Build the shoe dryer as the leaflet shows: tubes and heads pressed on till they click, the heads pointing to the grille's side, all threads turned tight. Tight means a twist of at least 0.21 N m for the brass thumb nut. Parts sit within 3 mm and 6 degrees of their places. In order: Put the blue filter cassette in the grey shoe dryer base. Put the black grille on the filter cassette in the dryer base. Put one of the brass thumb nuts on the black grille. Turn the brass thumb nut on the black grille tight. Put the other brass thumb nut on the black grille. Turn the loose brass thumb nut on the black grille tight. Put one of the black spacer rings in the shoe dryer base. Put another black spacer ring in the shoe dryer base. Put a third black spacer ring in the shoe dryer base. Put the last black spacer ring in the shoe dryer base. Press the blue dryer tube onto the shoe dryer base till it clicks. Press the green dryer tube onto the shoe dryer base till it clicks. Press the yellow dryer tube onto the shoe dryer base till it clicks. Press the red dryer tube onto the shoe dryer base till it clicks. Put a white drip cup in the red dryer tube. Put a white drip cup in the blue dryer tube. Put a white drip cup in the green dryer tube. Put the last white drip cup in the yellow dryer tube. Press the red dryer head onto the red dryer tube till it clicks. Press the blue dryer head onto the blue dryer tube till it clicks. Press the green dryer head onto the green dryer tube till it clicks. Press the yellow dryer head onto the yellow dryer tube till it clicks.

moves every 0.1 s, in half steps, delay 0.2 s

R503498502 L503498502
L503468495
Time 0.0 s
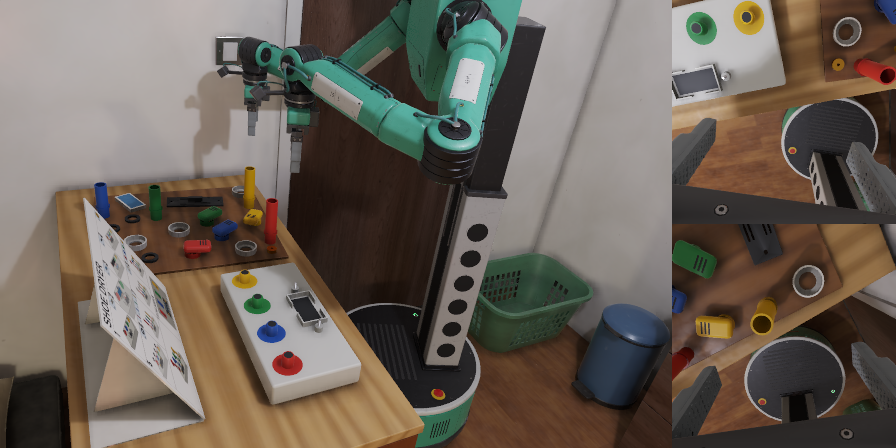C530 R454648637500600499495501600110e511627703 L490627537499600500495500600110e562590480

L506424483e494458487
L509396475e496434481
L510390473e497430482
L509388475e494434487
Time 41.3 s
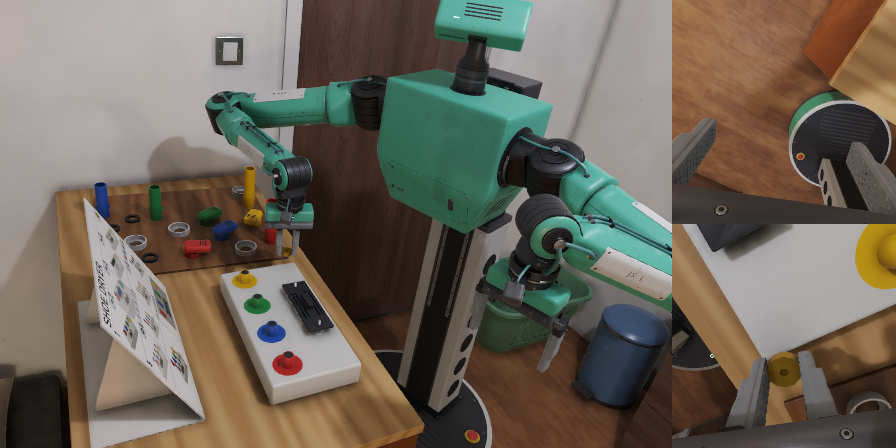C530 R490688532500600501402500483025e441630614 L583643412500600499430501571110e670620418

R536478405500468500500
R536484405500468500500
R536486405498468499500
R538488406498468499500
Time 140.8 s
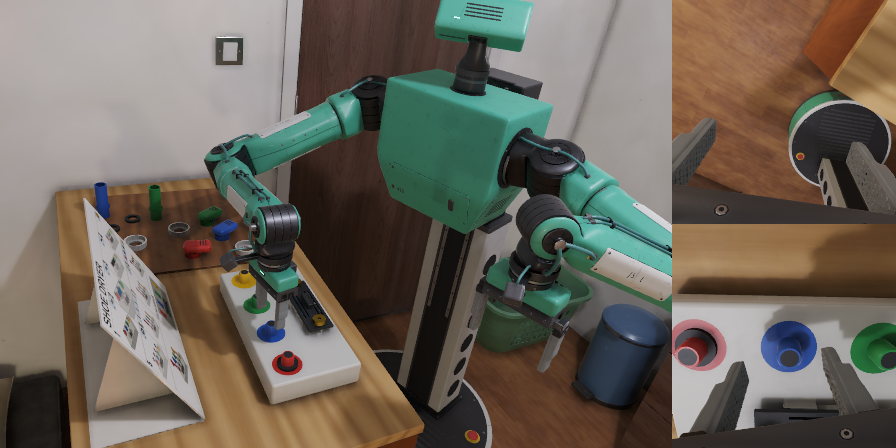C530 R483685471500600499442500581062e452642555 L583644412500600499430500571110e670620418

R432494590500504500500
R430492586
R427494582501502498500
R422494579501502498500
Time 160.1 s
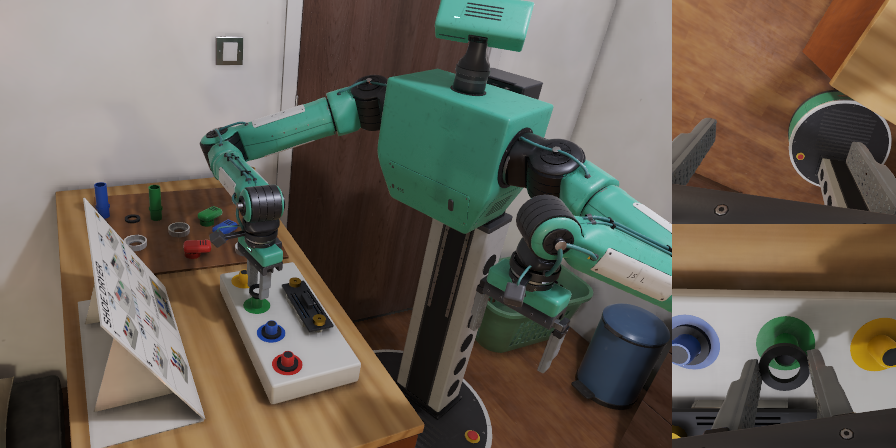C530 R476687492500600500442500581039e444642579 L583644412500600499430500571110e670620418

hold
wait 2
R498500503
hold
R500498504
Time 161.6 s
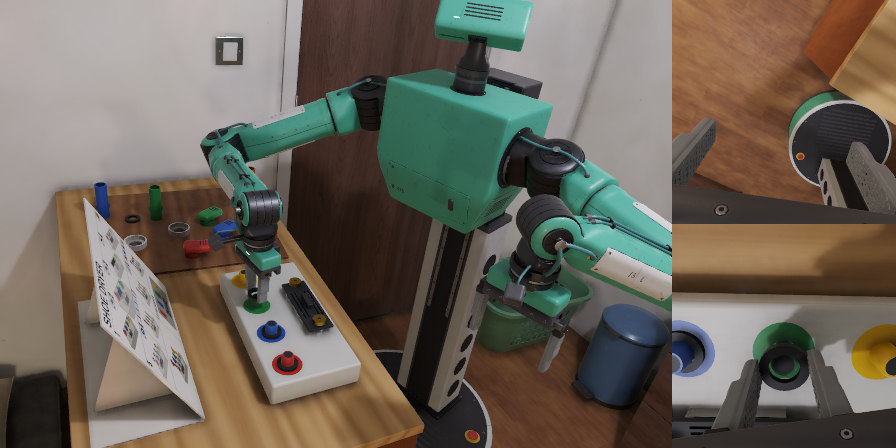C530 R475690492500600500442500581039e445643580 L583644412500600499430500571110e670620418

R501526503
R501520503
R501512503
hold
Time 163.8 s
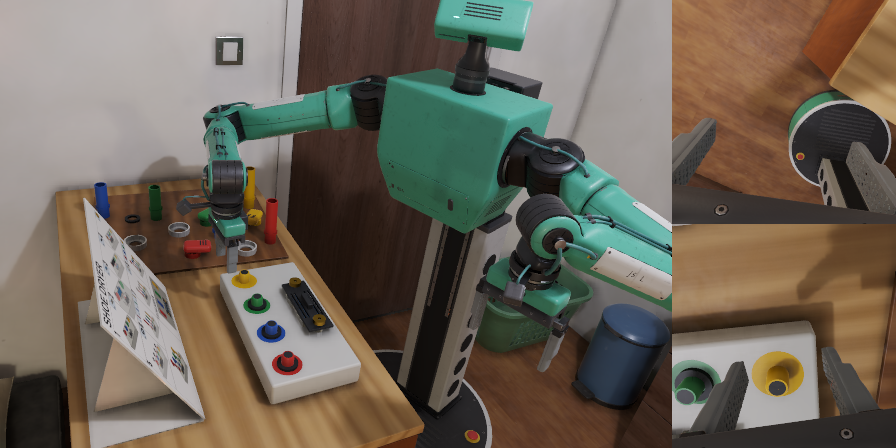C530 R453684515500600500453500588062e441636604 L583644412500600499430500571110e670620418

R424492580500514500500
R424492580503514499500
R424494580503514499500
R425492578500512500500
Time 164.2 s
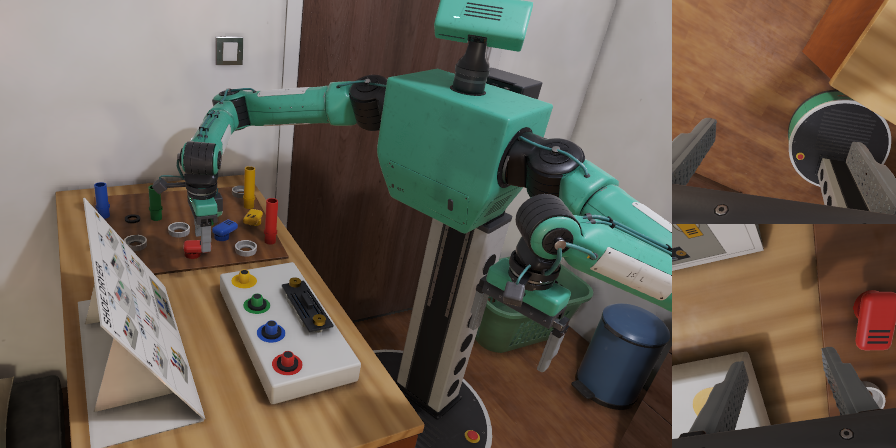C530 R438683530500600499462501592062e443630623 L583644412500600499430500571110e670620418

R425492578499512502500
R424492580500514500500e517472548
R424492580500514500500e515472540
R422492579502514501500
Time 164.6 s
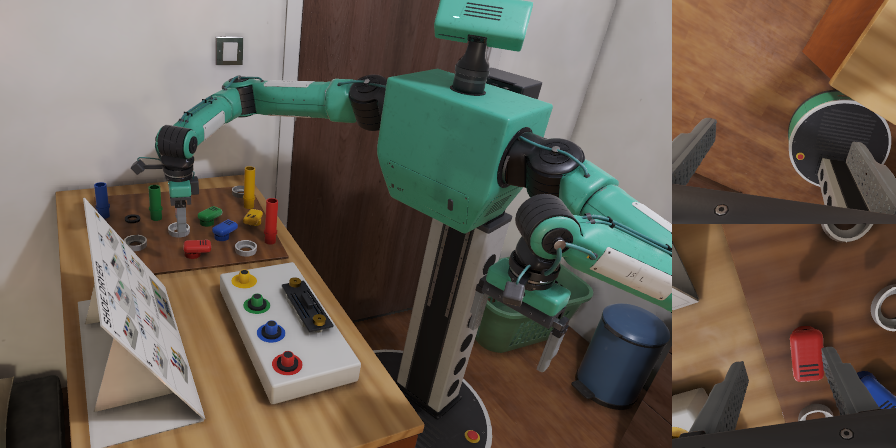C530 R419681550500600500472500596062e447625637 L583644412500600499430501571110e670620418

R422494579502514501500
R425492578500514500500
R425492578500514500500
R424494580502514501500
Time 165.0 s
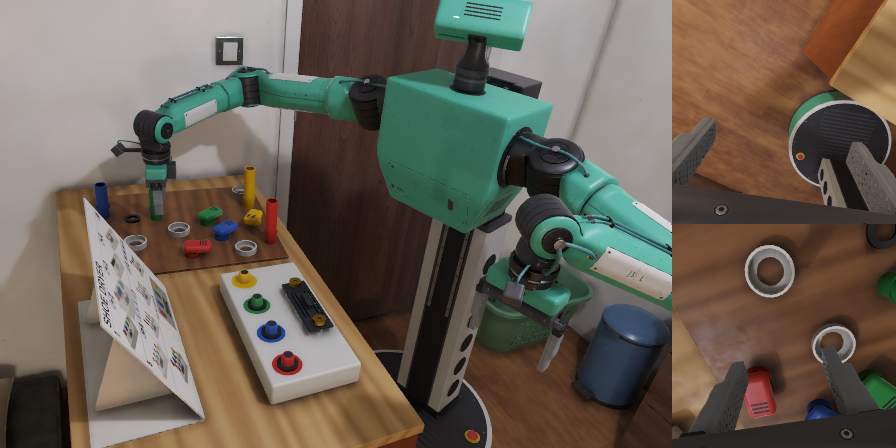C530 R402680567500600500483500598062e451620645 L583644412500600499430501571110e670620418

R425496578502512501500
R432500571499512502500
R443510561499510502500
R458534544502508501500
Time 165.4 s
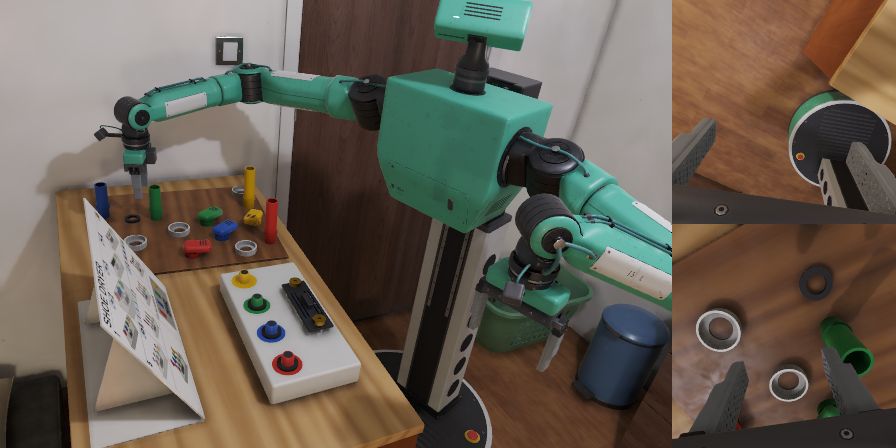C530 R385679584501600500493500600062e452618648 L583644412500600499430501571110e670620418

R472558530502506501500
R484564518
R489554514499502502500e496510491
R495530508
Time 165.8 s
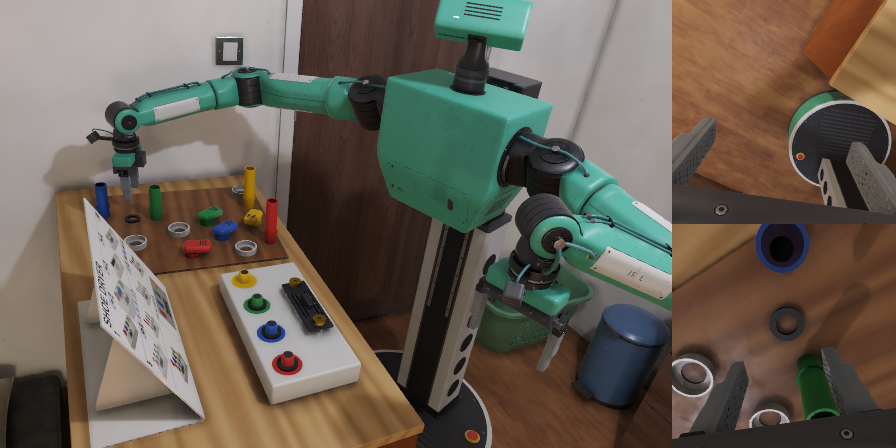C530 R376688593501600500498500600062e452620647 L583644412500600499430501571110e670620418

hold
hold
hold
hold
hold
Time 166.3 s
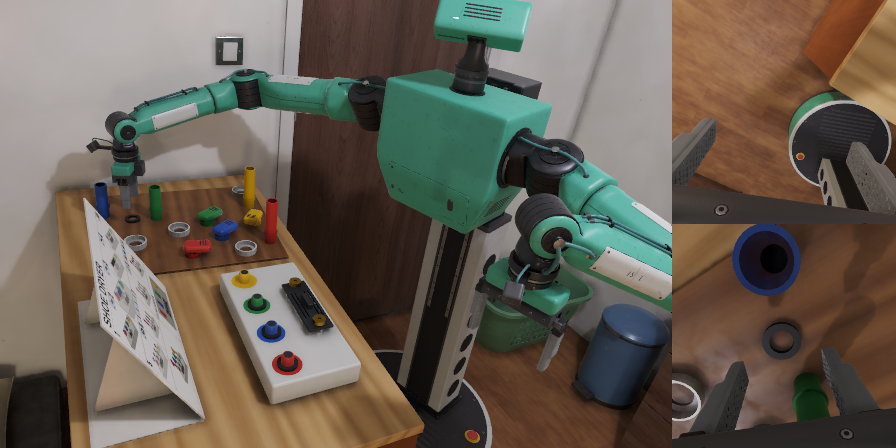C530 R375694595500600500499500600062e451621646 L583643412500600499430501571110e670620418

R503498499
R504496498
hold
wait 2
R503532499
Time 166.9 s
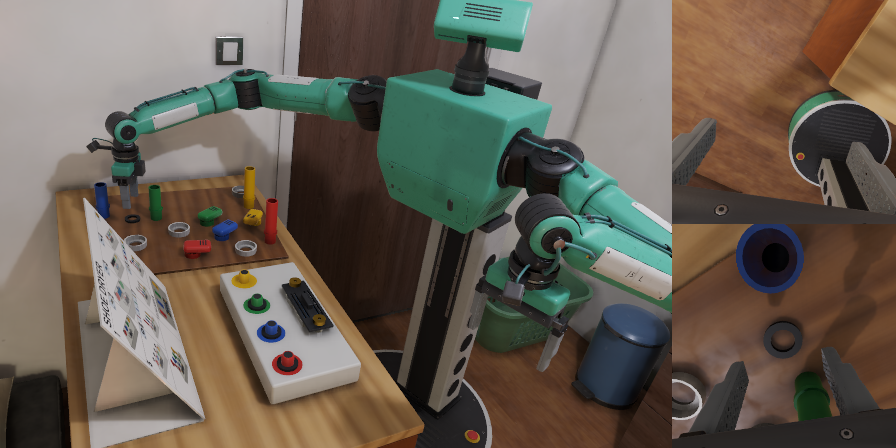C530 R375694594500600500499500600062e451621646 L583644412500600499430501571110e670620418

R503564499
R503564499
R502544501
R502524501
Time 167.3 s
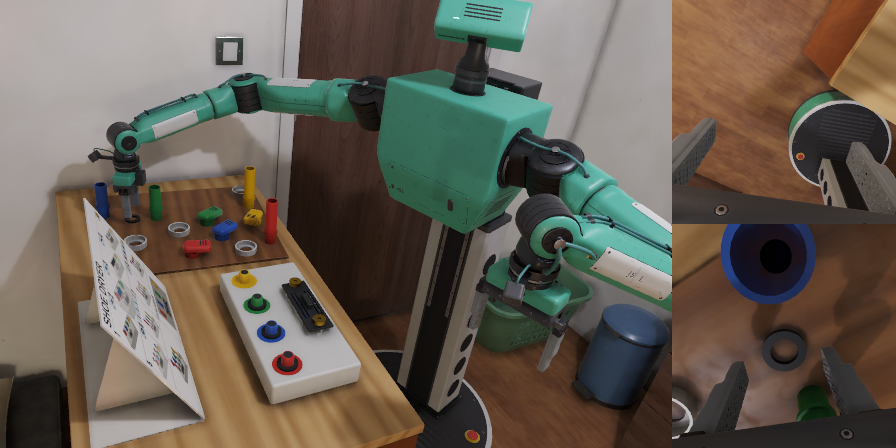C530 R375703594500600500499500600062e451624644 L583644412500600499430501571110e670620418

R502508501
hold
hold
R503498499500500500472
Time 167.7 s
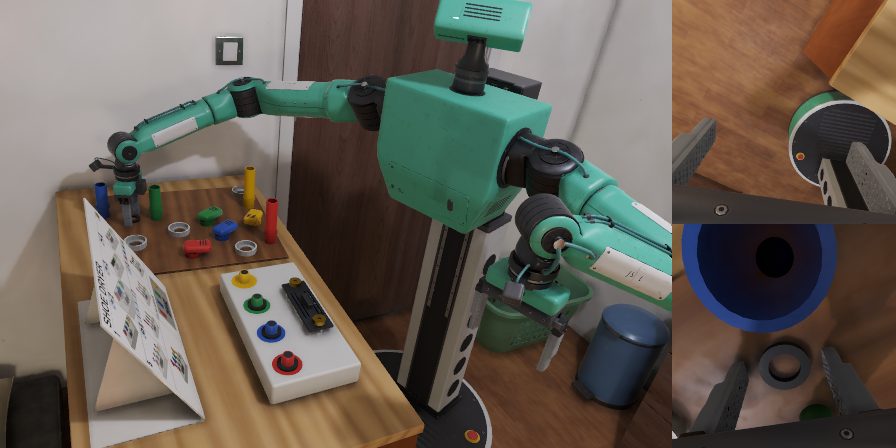C530 R375708594500600500499500600062e450626643 L583643412500600499430501571110e670620418

hold
hold
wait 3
R508472491500500500505
R518450476500498500500
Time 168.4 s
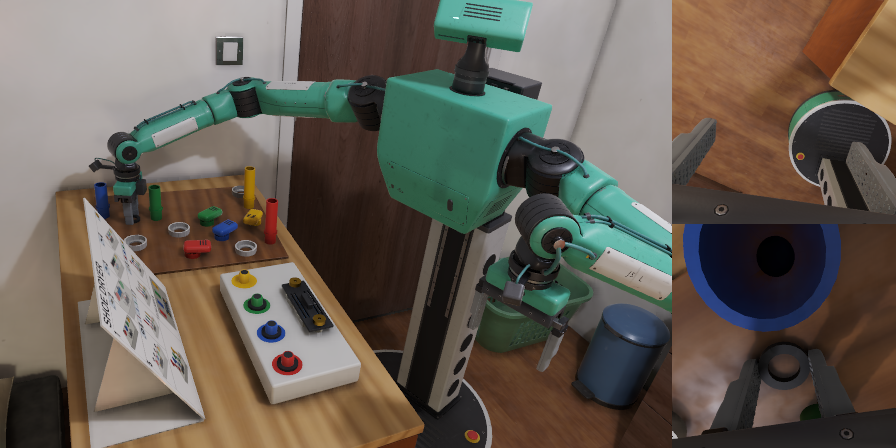C530 R375708594500600500499500600041e450626642 L583644412500600499430501571110e670620418

R533452455500494500500
R548466435500492500500
R557474425500490500500
R564476420500490500500
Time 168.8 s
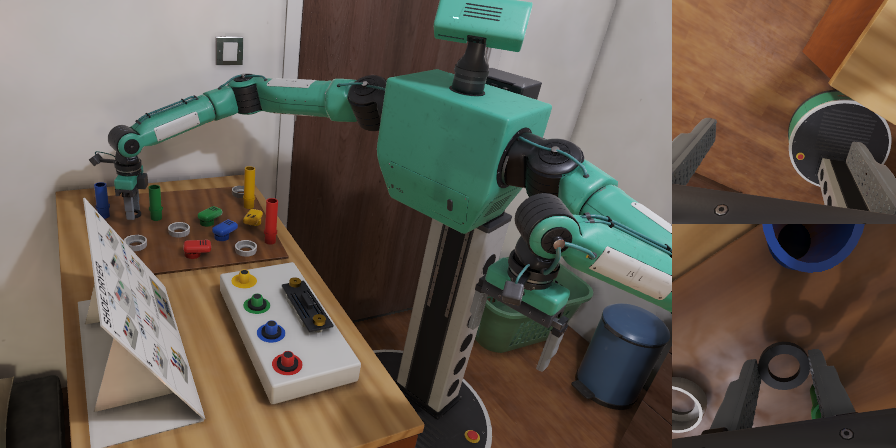C530 R379701588500600500497500600041e451624644 L583643412500600499430501571110e670620418

R568478418500490500500e492500483
R570478419500490500500
R572478423500490500500
R575480426498488499500
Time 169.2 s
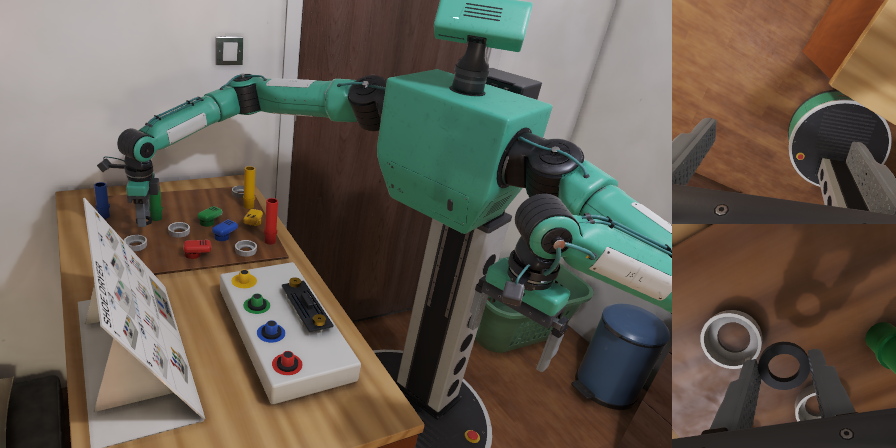C530 R390696573500600500491500600041e450624642 L583644412500600499430501571110e670620418

R576478427498488499500
R578478428500490500500
R580480430500490500500
R582482433500490500500e485510460
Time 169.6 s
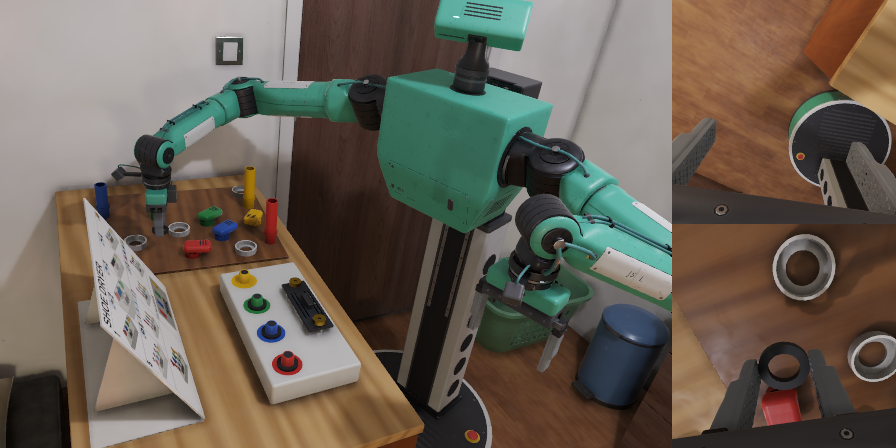C530 R408692554500600500481500598041e448626638 L583644412500600499430501571110e670620418

R584484434500488500500
R584484437500488500500
R587486441498490499500
R590486443498490499500
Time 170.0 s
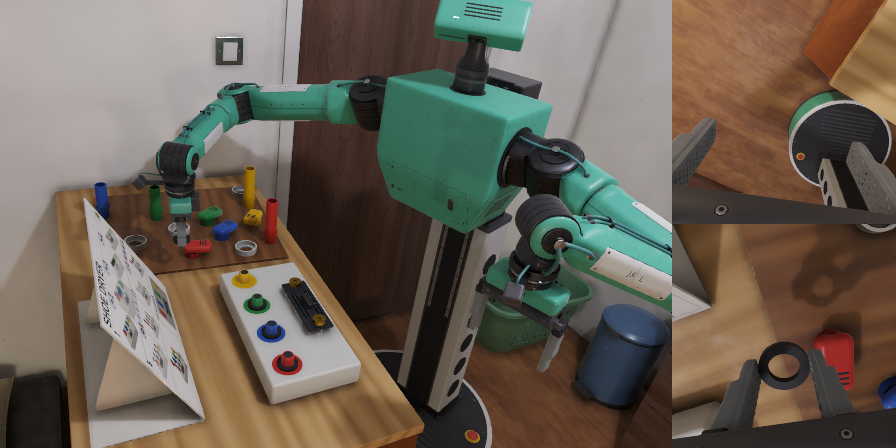C530 R425688539499600500473499596041e445628629 L583644412500600499430501571110e670620418

R591488446500490500500
R592490447500490500500e490516437
R589492452500490500500
R584496456498490499500
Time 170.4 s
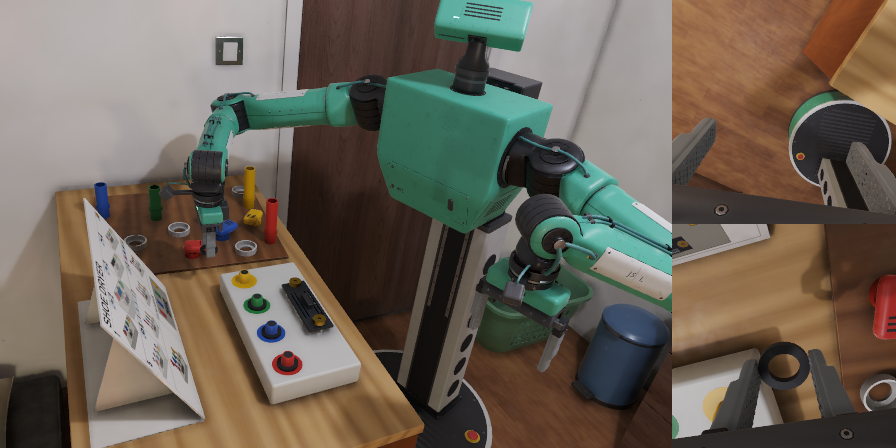C530 R445685525499600500466500594041e443633618 L583644412500600499430501571110e670620418

R569506465499492497500
R552514478501494498500
R527512491
hold
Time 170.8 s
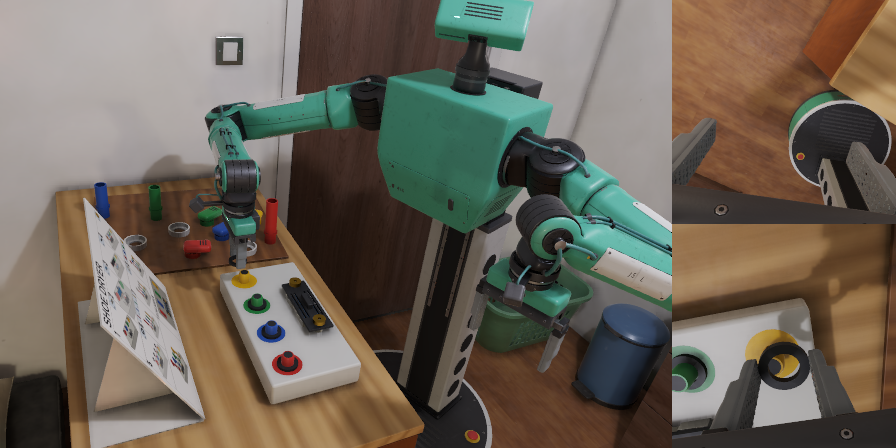C530 R463685515500600500459500591041e442637606 L583644412500600499430501571110e670620418

hold
hold
hold
hold
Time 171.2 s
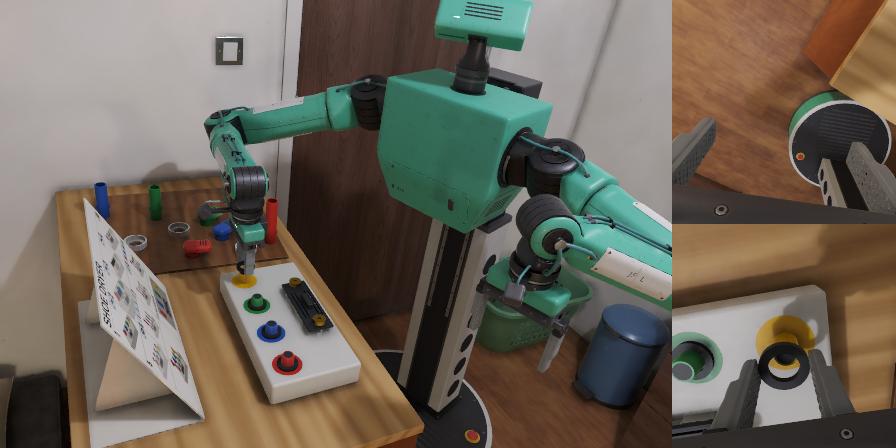C530 R466687514500600501458500591041e442639603 L583644412500600499430501571110e670620418

hold
R500500504
hold
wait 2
R499502502
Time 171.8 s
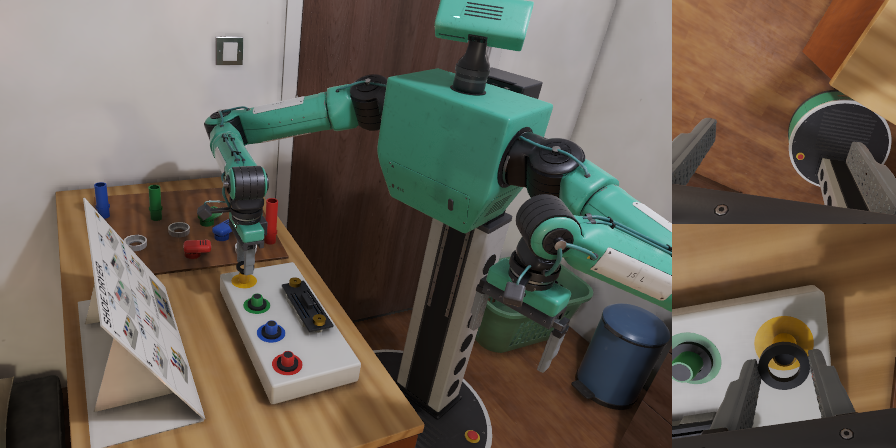C530 R466687514500600501458500591041e442639603 L583644412500600499430501571110e670620418

R496508502
R498512503
R501512503
R502514501
R502518501
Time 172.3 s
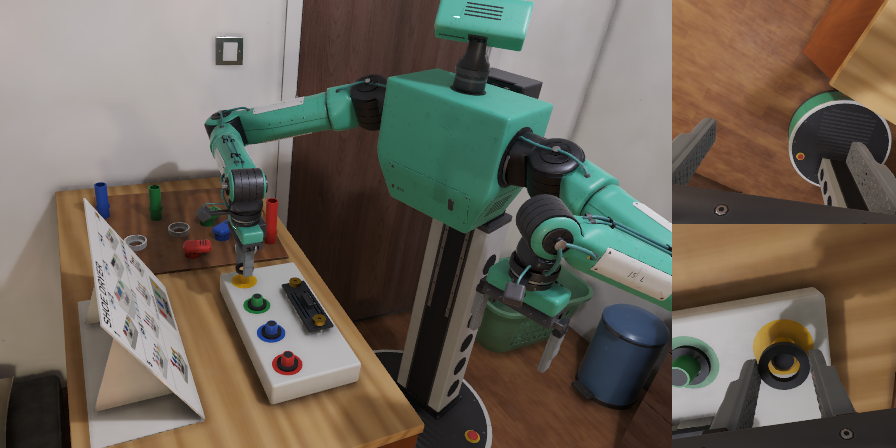C530 R465688514500600501458500591041e442639604 L583644412500600499430501571110e670620418

R501524503
R501526503
R501520503
R501512503
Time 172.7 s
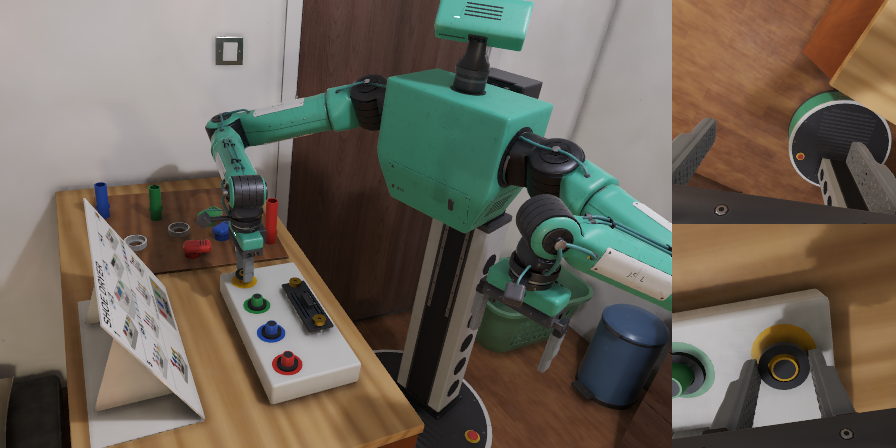C530 R465693514500600501458499591041e443641604 L583644412500600499430500571110e670620418

R502506501
hold
hold
hold
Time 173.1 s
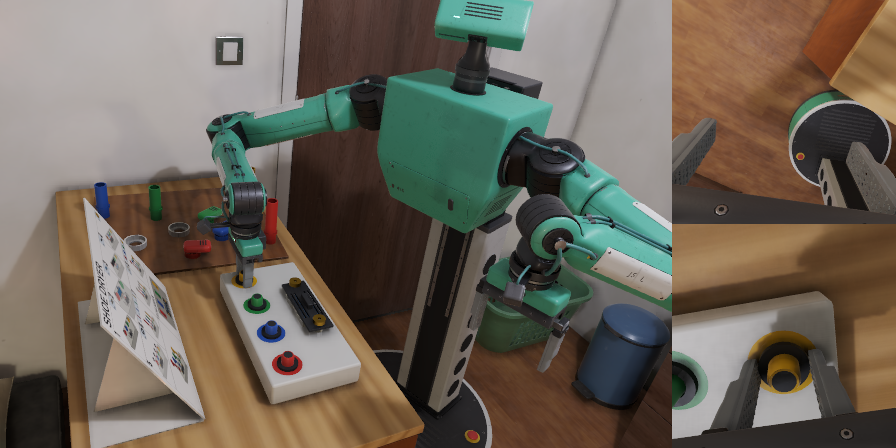C530 R465697514500600501458500591041e443642604 L583644412500600499430501571110e670620418

R501500503500500500513
hold
hold
hold
hold
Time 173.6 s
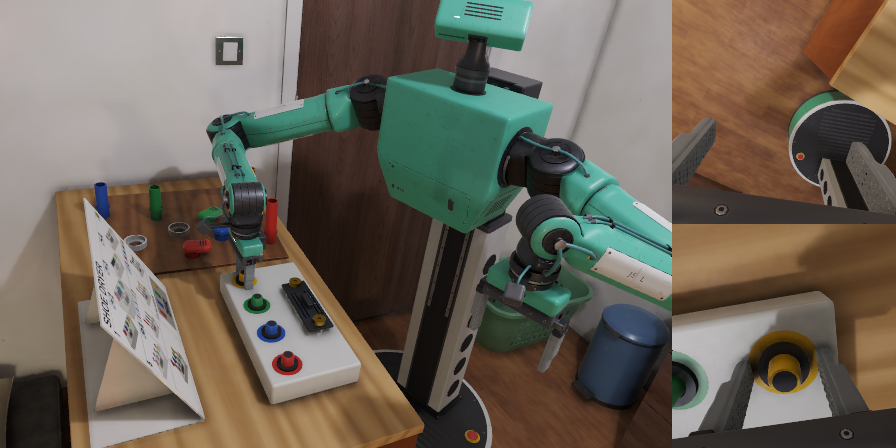C530 R466697514500600501458500591054e443643604 L583644412500600499430501571110e670620418

hold
R498470503
R494442506
R484444514e489468510
R468460525500500500503
R442476544500498500500
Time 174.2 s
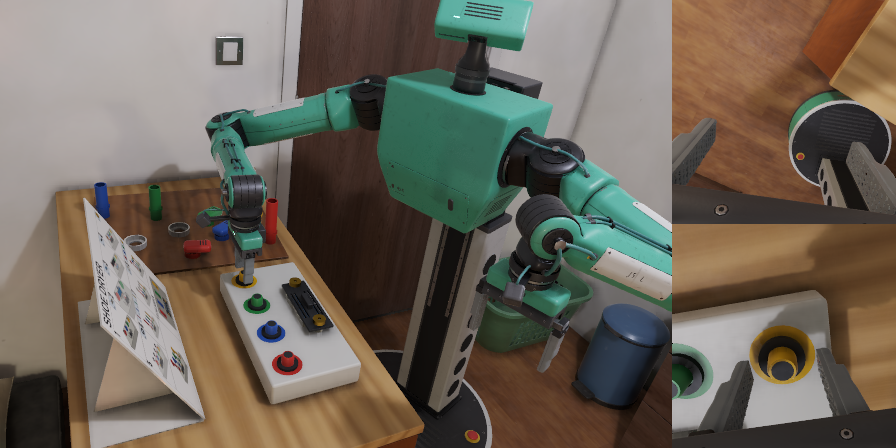C530 R465691514500600500458500591054e443640605 L583644412500600499430501571110e670620418

R425488559
R416494566
R415494565
R416492563500498500500
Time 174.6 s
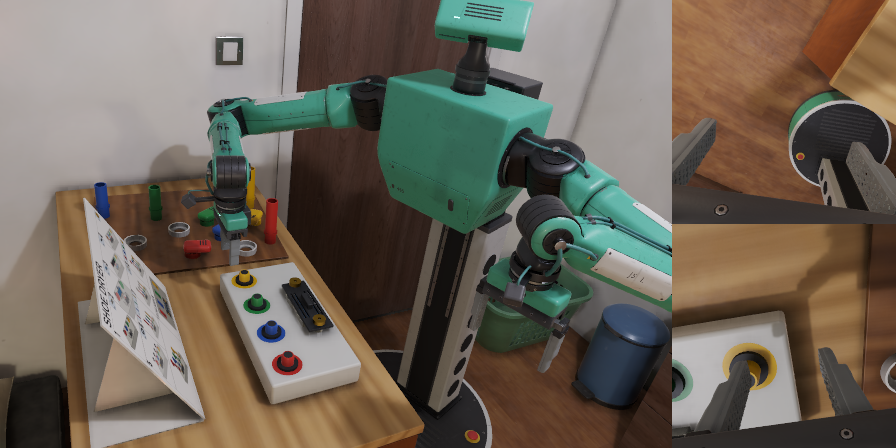C530 R454685523500600500457500590057e442634615 L583644412500600499430500571110e670620418

R417492564
R416492563
R416492563500500500500
R416492563500498500500e509474534
